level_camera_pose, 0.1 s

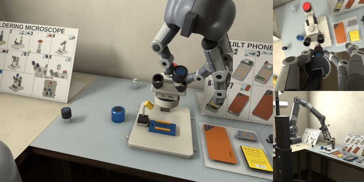R 106 149 381, 0 94 35, 88 17 -45, 26, tips 0 -25 175, 30 95 176, 0 24 177, -30 94 176. Base. Camera 407, 3 47 88, 100 -5 0
R527537345500594535588517455026t500500500i500500500m500500500r500500500 B500500500

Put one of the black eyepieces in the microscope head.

R530537347501592538588517456011t500513496m500481493
